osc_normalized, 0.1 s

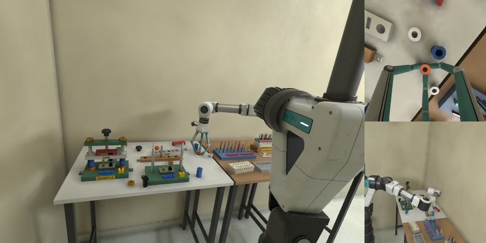R 229 -624 15, 1 0 -100, -93 -36 -1, 25, tips 0 -19 199, 16 10 199, -16 10 199. Base. Camera 321 417 515, 3 -96 -28, -99 -7 10

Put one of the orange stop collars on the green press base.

[0.009, 0.025, 0.071, 0.001, 0.000, 0.014, 0.88, 0.000, 0.000, 0.000, 0.000, 0.000, 0.000, 0.000, 0.000, 0.000, 0.000, 0.000, 0.000]
